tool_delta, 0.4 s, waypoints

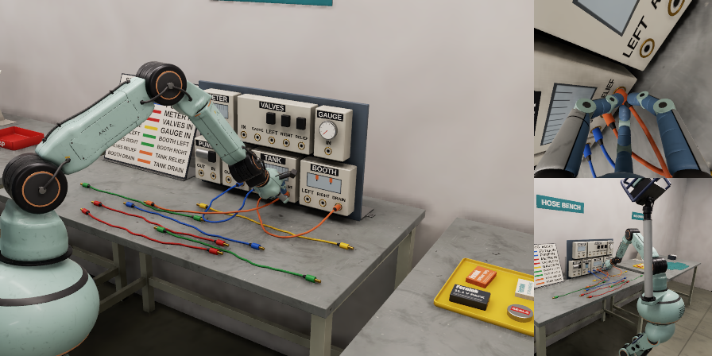R 55 681 1703, 44 59 68, -33 81 -49, 8, tips 0 -8 146, 10 10 147, -11 9 147. Base. Camera 748, 0 35 94, 100 -1 0

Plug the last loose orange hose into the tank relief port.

R499501503501500500492t500503498i493492496m508493496 B500500500
